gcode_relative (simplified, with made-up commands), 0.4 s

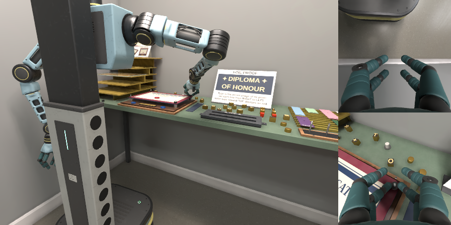R 556 -288 869, 69 32 -64, 42 -91 0, 28, tips 18 -22 131, 19 22 131, -19 14 131, -19 -14 131. L -40 358 483, -19 0 -98, -98 0 19, 25, tips 18 21 131, 19 -21 131, -19 -21 131, -19 21 131. Base. Camera -582 -608 1074, 88 37 -29, 39 -92 2

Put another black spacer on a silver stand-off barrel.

T1 G91 G1 X0.0 Y0.0 Z0.0 A0.0 B0.0 C0.0 S36.9
T1 M100 (thumb) 0.0 -4.8 0.0
T1 M100 (index) 0.0 4.7 -0.1
T1 M100 (middle) 0.0 13.1 1.3
T1 M100 (ring) 0.0 -12.6 1.4
T2 G91 G1 X0.0 Y0.0 Z0.0 A0.0 B0.0 C0.0 S25.5
